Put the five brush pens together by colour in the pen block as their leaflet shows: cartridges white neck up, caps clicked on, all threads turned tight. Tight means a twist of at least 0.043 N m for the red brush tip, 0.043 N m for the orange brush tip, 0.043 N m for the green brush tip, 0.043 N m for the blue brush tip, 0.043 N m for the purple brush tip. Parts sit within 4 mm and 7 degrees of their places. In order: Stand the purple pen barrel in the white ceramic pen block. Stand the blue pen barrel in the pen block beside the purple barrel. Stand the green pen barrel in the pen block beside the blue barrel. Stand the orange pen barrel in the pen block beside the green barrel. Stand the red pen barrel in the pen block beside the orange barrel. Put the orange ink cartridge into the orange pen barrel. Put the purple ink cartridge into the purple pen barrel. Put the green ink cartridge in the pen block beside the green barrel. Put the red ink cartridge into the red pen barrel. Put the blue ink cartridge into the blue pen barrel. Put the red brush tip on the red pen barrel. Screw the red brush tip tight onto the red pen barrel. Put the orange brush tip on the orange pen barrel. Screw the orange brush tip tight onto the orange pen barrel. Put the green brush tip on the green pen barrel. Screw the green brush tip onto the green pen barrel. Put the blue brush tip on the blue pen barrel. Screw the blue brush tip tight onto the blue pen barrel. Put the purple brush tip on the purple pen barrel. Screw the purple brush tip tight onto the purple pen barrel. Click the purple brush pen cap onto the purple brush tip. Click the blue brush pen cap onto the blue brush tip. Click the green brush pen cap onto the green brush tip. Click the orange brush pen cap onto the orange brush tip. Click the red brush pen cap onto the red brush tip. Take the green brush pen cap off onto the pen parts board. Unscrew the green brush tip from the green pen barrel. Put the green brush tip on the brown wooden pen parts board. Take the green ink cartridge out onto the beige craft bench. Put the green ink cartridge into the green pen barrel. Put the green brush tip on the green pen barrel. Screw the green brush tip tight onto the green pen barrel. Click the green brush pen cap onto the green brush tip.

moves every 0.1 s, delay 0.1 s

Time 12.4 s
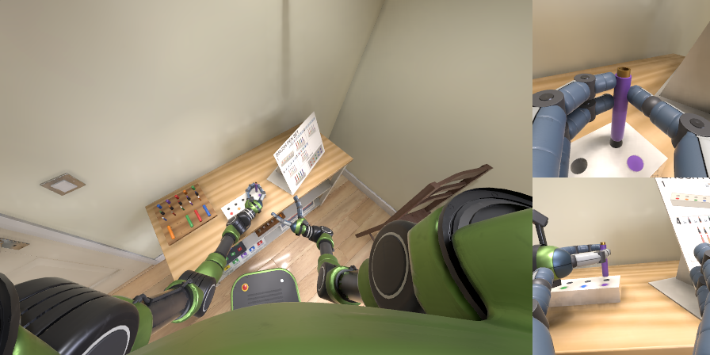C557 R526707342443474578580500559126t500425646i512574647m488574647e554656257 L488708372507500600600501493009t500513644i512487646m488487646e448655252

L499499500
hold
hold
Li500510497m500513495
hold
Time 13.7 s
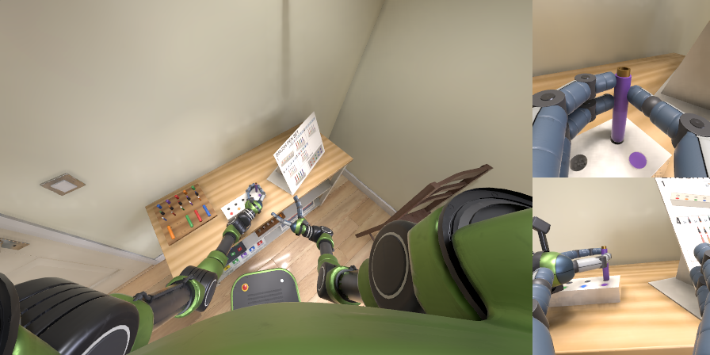C557 R526707342443474578580500559126t500425646i512574647m488574647e554656256 L488711373507500600600501493009t500514644i512487646m488488646e449655255

L500502499
hold
hold
hold
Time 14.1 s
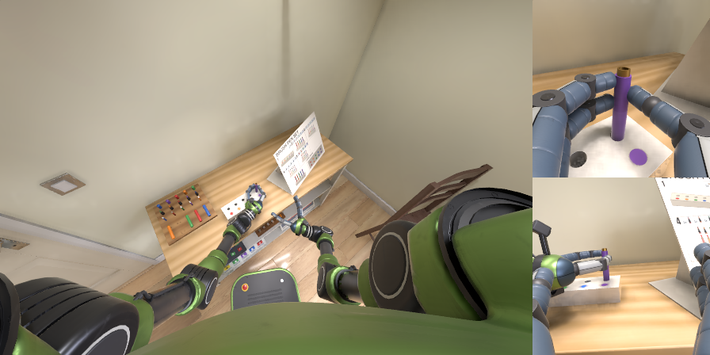C557 R526707342443474578580500559126t500425646i512574647m488574647e554656257 L488712373507500600600501493009t500514644i512487646m488488646e449654256

L500503498501500499500
L499506497503500499500
L499510497503500499500
L499510498503500499500
L500510499
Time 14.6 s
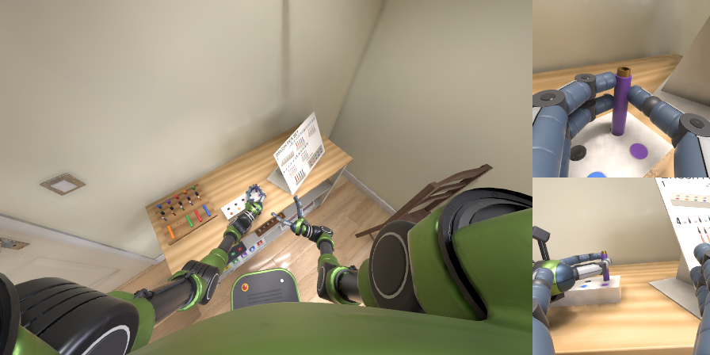C557 R526707343443474578580500559126t500425646i512574647m488574647e554656257 L488714372507497600600500493009t500514644i512487646m488488646e450654260

L500508499
L500506499
L499504499t500491496i500508497m500510496
Lt500497499i500503499m500503499
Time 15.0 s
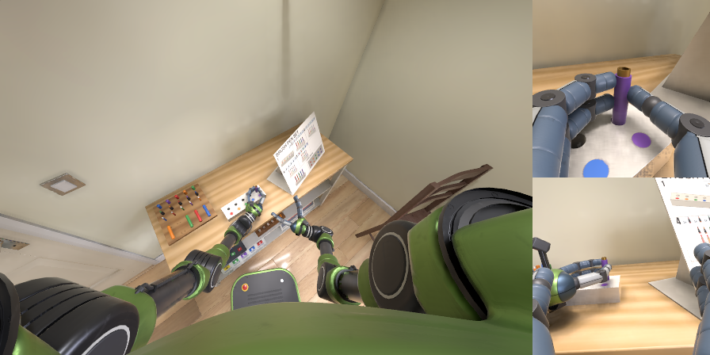C557 R526707342443474578580500559126t500425646i512574647m488574647e554656256 L487717372507496600600500493009t500514644i512487646m488488646e452652266

Lt500501500i500499500m500499500
Lt500502500i500498500m500498500
Lt500503500i500497500m500497500
Lt500503500i500496500m500496500
